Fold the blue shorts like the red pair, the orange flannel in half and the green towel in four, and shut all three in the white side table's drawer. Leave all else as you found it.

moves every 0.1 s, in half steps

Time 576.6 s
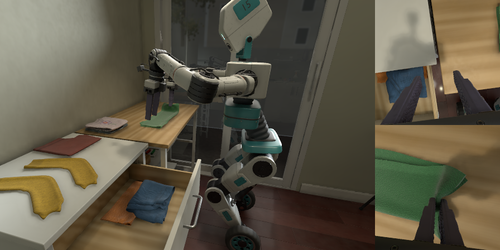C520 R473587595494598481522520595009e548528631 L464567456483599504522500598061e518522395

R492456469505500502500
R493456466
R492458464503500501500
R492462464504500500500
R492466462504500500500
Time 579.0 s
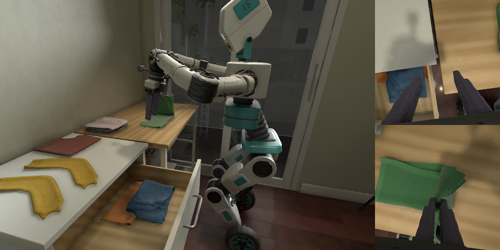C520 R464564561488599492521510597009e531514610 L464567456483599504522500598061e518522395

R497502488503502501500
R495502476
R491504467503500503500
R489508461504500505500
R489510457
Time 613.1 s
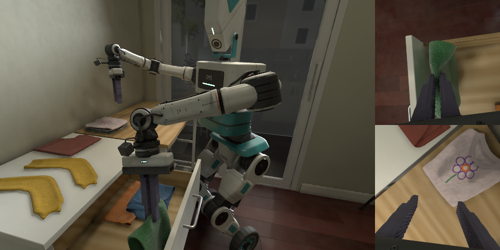C520 R410561499504599491449510586075e449516564 L485604344510594468403516517009e550519362

L468518506501502504500e480508510
L464516508500502504500
L464514508500500504500
L464514508500502506500
L467518509501502508500
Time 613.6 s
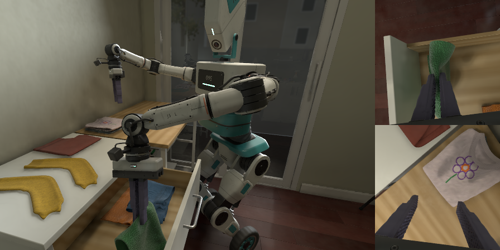C520 R410561499504599491449510586075e449516563 L476608346506595469403512519009e543522366

L469520508502502510500
L468520506503504512500
L468522506503504512500
L468522506503504512500
L470522505503504514500
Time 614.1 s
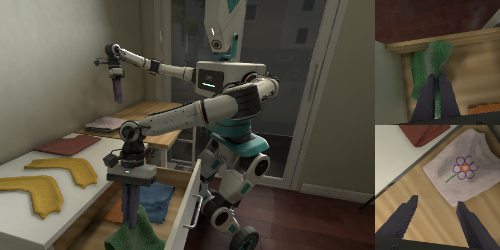C520 R410561499504599491449510586075e449516563 L467614348496596471402502522009e541526367

L472522507503504514500
L474522506503504512500
L476520505501504513500
L478518504501504514500
L480520504503504514500
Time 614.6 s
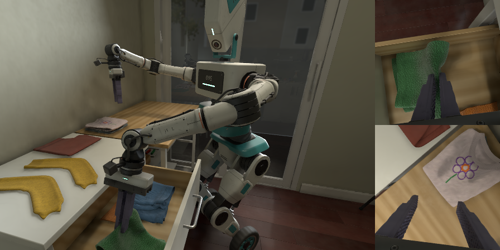C520 R410561499505599491449510586075e449516563 L461620350485595473404492525009e542530367

L480520504503504514500
L480520504503504514500
L481522505503504514500e504510499
L480520504503504514500
L483522505503504514500
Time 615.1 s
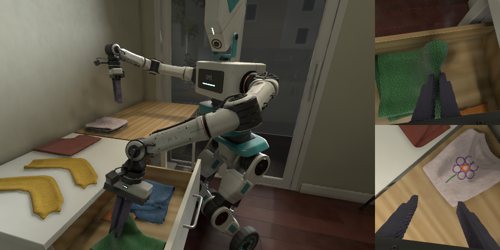C520 R410561499504599491449510586075e449516564 L455625351473594477406480528009e543533366

L482522503503504512500
L480520504503504512500
L481520505501504514500
L483522505501504514500
L483522505503504514500
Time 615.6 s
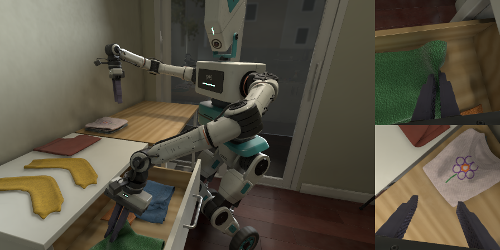C520 R410561499505599491449510586075e449516564 L451632352462590480410469530008e544539366

L482522503503504514500
L482524503503506514500
L482524503503504514500
L482522503503504512500
L484520504501504513500
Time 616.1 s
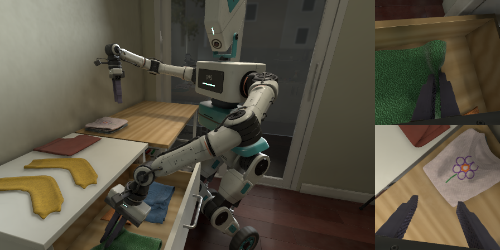C520 R410561499504599491449510586075e449516564 L445639353451586485416457533008e544545368

L486518503500504511500
L490514502501502508500
L492508501
L496504501
hold
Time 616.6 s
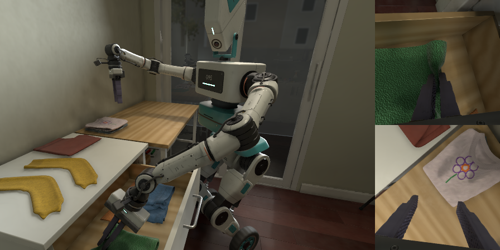C520 R410561499504599491449510586075e449516564 L443642354446583486419453534008e544548369

hold
hold
L500500500500500500510
L500500500500500500509
hold
hold
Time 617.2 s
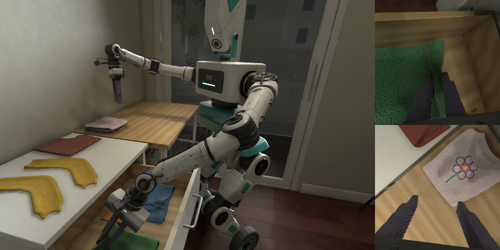C520 R410561499504599491449510586075e449516564 L443642354446583486418453534019e544548369

hold
hold
L500500500500500500518
L502498499
L504494500500500500526
L506490500
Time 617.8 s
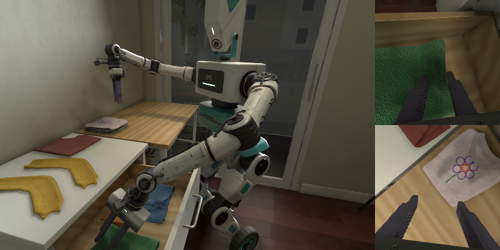C520 R410561499505599491449510586075e449516564 L443641354446583486419453534044e544548369

L509488501
L510486503e511482489
L512484504
L510484503
L513486501502500499500
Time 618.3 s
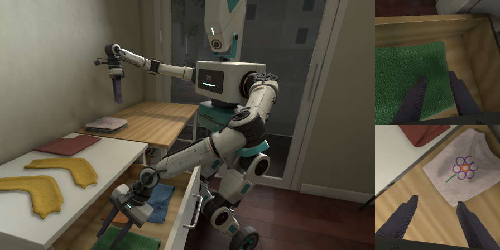C520 R410561499505599491449510586075e449516563 L446637354446583486418453534044e548544366

L518478502504500499500
L524468501503500497500
L530460501502500495500
L535454501504498494500
L535452501505498491500
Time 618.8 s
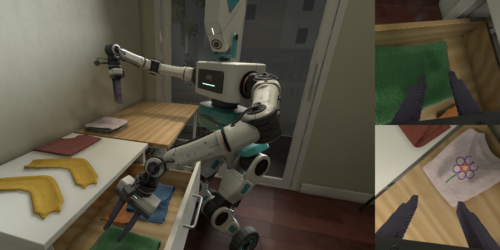C520 R410561499505599491449510586075e449516563 L453628355449585488417455532044e555538361

L535452501505498490500e527462487
L534452499504498488500
L534450499504498488500
L533450502504498488500
L533450502502498488500
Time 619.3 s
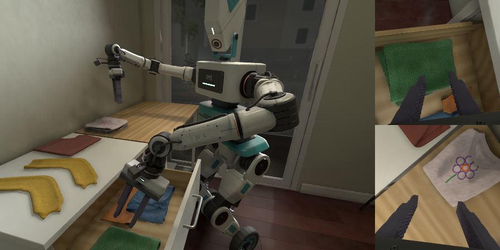C520 R410561499505599491449510586075e449516564 L463614354458590490412462529044e562529358

L531450503502498488500
L532450500504498488500
L530448501504498488500
L530450499504498488500e508472499
L526454501505498490500e506474500
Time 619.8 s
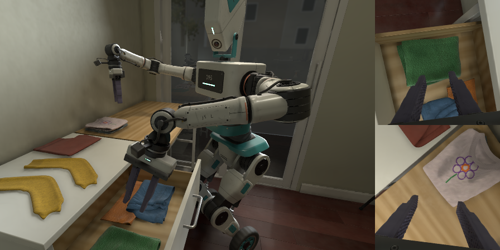C520 R411561499505599491449510586075e449516564 L471600355468594491408471526044e566522357

L522460500503498490500e504480500
L515472500502500493500e504488500
L509482501e504488500
L504494500e498492501
Le500500500
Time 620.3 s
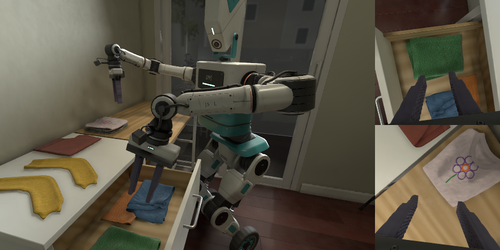C520 R411561499505599491449510586075e449516563 L475593355473596493406475525044e568518357

L500500500
hold
hold
L506500498
L513500495503500501494
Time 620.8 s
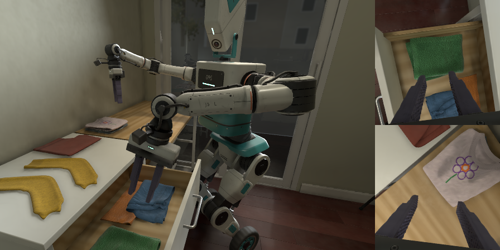C520 R410561499504599491449510586075e449516563 L475593355473596493406476525044e568519357

L525500492505500507500
L535500491506500510488
L544502487506500510500
L550502485507502512493
L551504487508502514500
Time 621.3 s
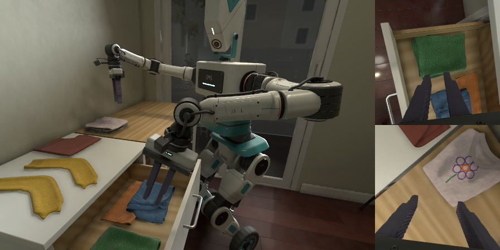C520 R410561499505599491449510586075e449516564 L485594351465593498409466524025e584521356

L551504487508500514494
L548504485507500512500
L548506485507502512495
L548512485508502514500
L550518485510500513495
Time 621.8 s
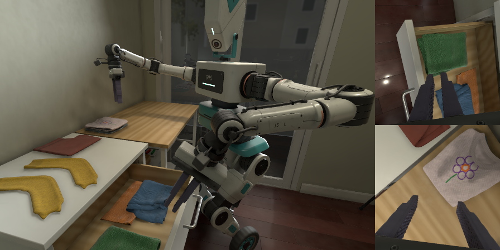C520 R410561499505599491449510586075e449516564 L499595347452588505415453522014e604525359

L551524487510500513500
L546530486508500514500
L537534490508502514500
L525538492508502514500
L517544493505500513500
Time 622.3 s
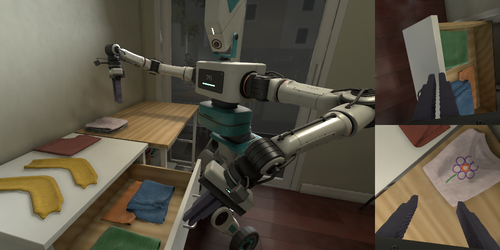C520 R411561499505599491449510586075e449516564 L509604344441580512422440519007e615527363

L510550494504500511503
L507554497504500509503
L504556499504500509503
L502558499503500507503
L496554500500500506500
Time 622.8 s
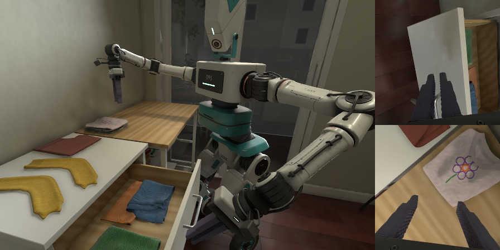C520 R411561499504599491449510586075e449516564 L511618343434574515428432516010e612529362

L490548502499500503497
L486542503501500502500
L488530503
L492516501
L496506500
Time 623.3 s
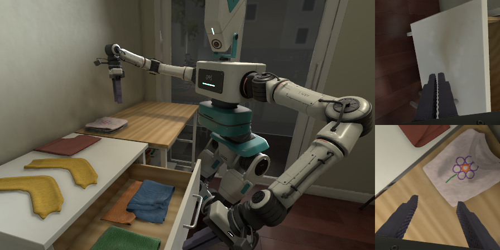C520 R410561499504599491449510586075e449516564 L509628344433572515429431516004e606532360

hold
hold
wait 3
L501500502
hold
hold
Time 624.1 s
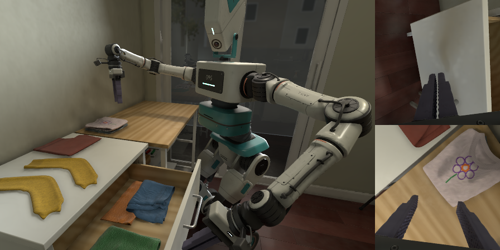C520 R410561499505599491449510586075e449516563 L508628344433572515429431516004e606532360

hold
L496500500
L491500499498500501500
L487500501
L488500503
L488500503
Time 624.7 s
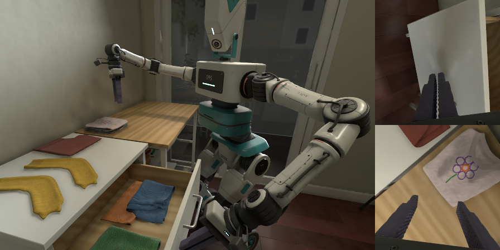C520 R410561499504599491449510586075e449516563 L506628344432572515430431516004e604533359

L490500502
L486500503501500502500
L478500504
L470500505
L466500507
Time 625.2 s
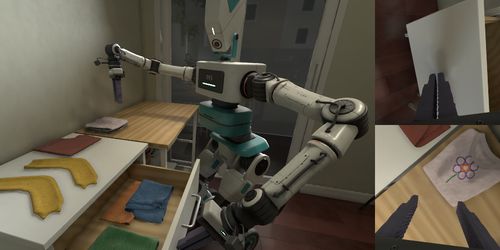C520 R411561499504599491449510586075e449516563 L504628345432572515430431516004e603533359

L462500508
L458500508
L454500509
L451500511
L448500510e468514495
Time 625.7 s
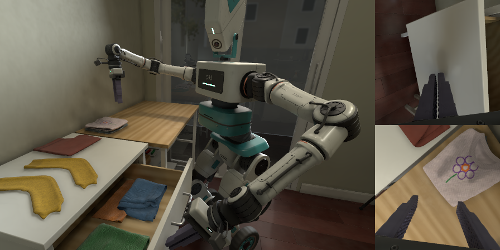C520 R411561499504599491449510586075e449516563 L495628347432572515430431516004e597534358

L448500510
L450500509
L450500509
L448500510
L448500510
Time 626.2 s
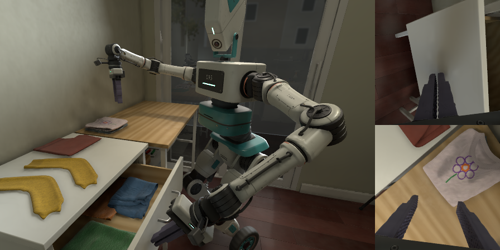C520 R411561499504599491449510586075e449516564 L485628349433572515430431516004e588536357

L450500509
L450500509
L450500509
L450500509
L450500509
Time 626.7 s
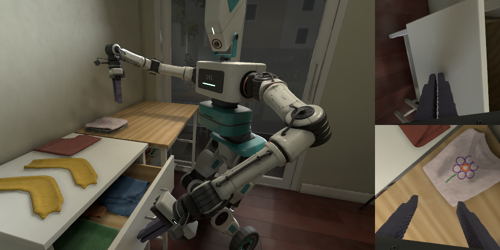C520 R411561499504599491449510586075e449516564 L474628352433572515430431516004e579537357

L448500510
L448500510
L450500509
L450500509
L450500509e455500507
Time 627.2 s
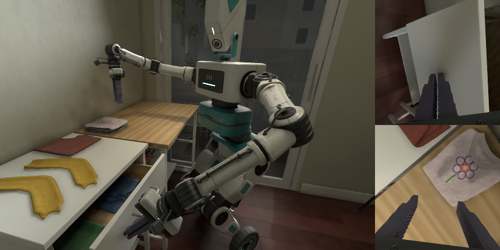C520 R411561499504599491449510586075e449516564 L463628354433572516430431516004e569539358

L450500509
L450500509
L450500509
L450500509
L450500509
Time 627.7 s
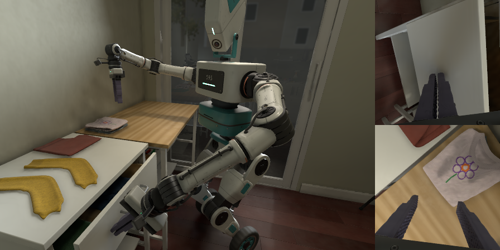C520 R411561499504599491449510586075e449516563 L452628356433572516430431516004e559539360

L450500509
L452500508
L456500509
L462500506
L464500506
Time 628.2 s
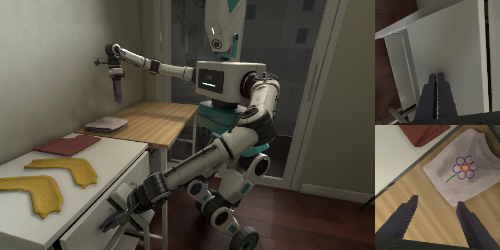C520 R411561499504599491449510586075e449516563 L443628359433572515430431516004e551542364

L468500506
L474500504
L477500502
L480500504
hold
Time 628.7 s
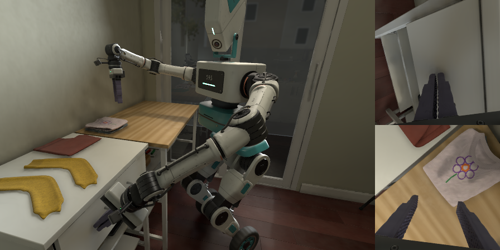C520 R411561499504599491449510586075e449516563 L438628360433572515430431516004e547543366

hold
hold
L487500501
L484500502
L482500503
L482500503
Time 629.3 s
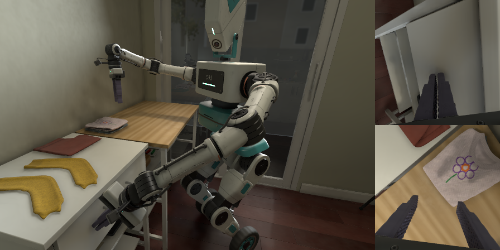C520 R411561499504599491449510586075e449516563 L437628360433572515430431516004e546543367

L482500503
L482500503
L482500503
L482500503
L481500501
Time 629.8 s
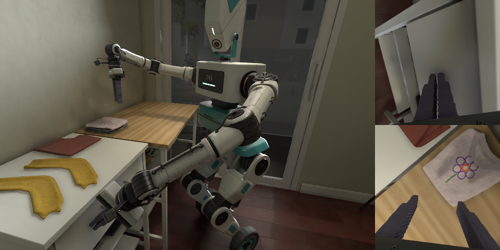C520 R411561499504599491449510586075e449516563 L435628361433572515430431516004e544544368

L479500502
L479500502
L482500503
L484500502
L482500503
